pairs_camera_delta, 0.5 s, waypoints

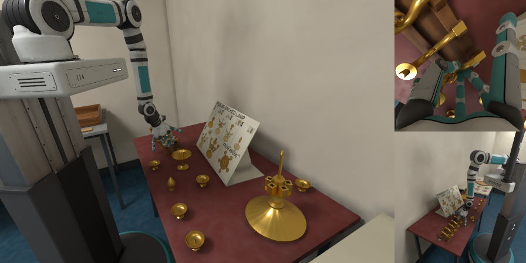R -160 68 1101, 38 72 58, 45 40 -80, 7, tips 0 -12 146, 100 -32 140, 6 9 146, -6 9 146, -97 -32 141. Base. Camera 544, -7 -92 -40

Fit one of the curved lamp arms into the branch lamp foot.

position x=+53 y=-95 z=-40 rotation rx=+4.7 ry=+6.6 rz=+0.5 grip=+1 thumb thumb_x=+0 thumb_y=+25 thumb_z=-18 index index_x=+0 index_y=+0 index_z=+0 middle middle_x=-11 middle_y=-19 middle_z=-15 ring ring_x=+12 ring_y=-19 ring_z=-15 little little_x=+7 little_y=+3 little_z=+4
